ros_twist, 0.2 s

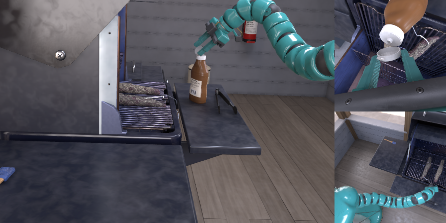R 539 -788 226, 63 -27 -73, -23 83 -51, 39. Camera 775 859 543, -7 -94 -33, -100 5 6

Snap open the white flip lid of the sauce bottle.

twist: {linear: {x: 0.017, y: 0.013, z: -0.003}, angular: {x: -0.42, y: 0.60, z: -0.01}}
gripper: {position: 0.029}
